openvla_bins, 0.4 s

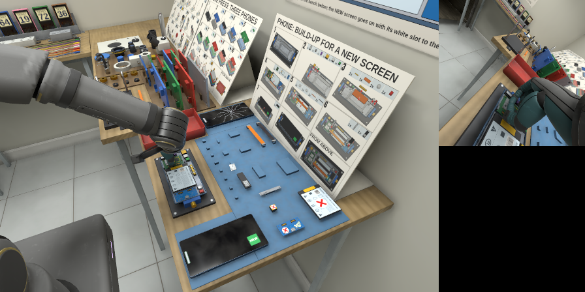R -130 42 698, 5 74 67, -32 -62 71, 0, tips 15 34 89, 16 42 89, 5 37 56. Base. Camera 508, -5 -75 -66

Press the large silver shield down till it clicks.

128 124 124 128 128 128 0 128 127 129 127 130 129 128 129 126 128 128 128
